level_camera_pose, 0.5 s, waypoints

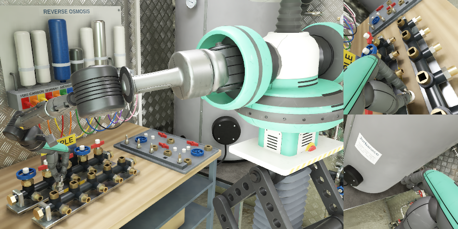R 448 111 1272, 0 100 -1, -13 1 99, 96, tips 15 -12 123, 21 106 124, 4 106 125, -13 107 122, -28 104 102. L -337 499 869, 0 100 0, -49 0 -87, 0, tips 15 -36 125, 16 -55 126, 6 -44 70, -10 -40 62, -21 -40 56. Base. Camera 597, 0 32 95, 100 -1 0
R612528568500600499487501599096t500500500i500500500m500500500r500500500l500500500 L416625467500600500451500413000t500500500i500500500m500500500r500500500l500500500 B500500500

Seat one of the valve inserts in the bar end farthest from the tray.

R612528568500600499486501599096 L420611472499600500459500409000t502490498i502511496m500500495r500500497l500499497
